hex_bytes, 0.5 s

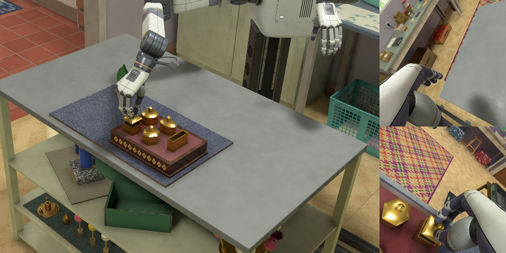R -112 961 1532, 0 100 0, -64 0 -76, 5, tips 15 37 124, 24 58 126, 6 56 125, -10 42 56, -22 42 51. L 494 797 1767, 0 100 0, -17 0 99, 96, tips 15 12 123, 21 -106 124, 4 -106 125, -13 -107 122, -28 -104 102. Base. Camera 1087, 4 55 84, 100 -7 0

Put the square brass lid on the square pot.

7FF7F48A580C84475BFFF800800800800800800800800800800800800800800800800800800800800800000800800800800800800800800800800800800800800800800800800
